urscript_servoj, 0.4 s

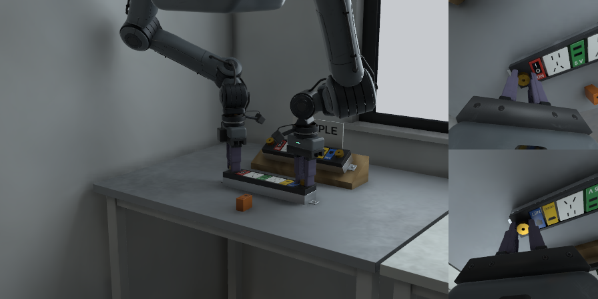R joints 11 9 -48 82 -65 -74 117, 301 -16 60, 0 0 -100, 10 99 0, 24. L joints 20 46 -67 101 -58 -47 -88, 272 226 58, 0 0 -100, -47 -88 0, 25. Torso joints 588. Base. Camera -1069 -1120 611, 67 69 -26, 72 -70 -1
servoj([0.1956, 0.1616, -0.8385, 1.4383, -1.1261, -1.2946, 2.0361]) # right
rq_move(189) # right
servoj([0.3477, 0.8113, -1.1723, 1.7606, -1.0096, -0.8189, -1.5329]) # left
rq_move(188) # left
set_torso([0.588])
set_base([0.000, 0.000, 0.0000])

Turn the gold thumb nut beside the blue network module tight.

servoj([0.0353, 0.1179, -0.7030, 1.5107, -0.7541, -1.4108, 2.4210]) # right
rq_move(215) # right
servoj([0.4708, 0.8308, -1.3415, 1.7687, -0.9659, -0.7708, -2.2861]) # left
rq_move(215) # left
set_base([0.000, 0.000, 0.0002])
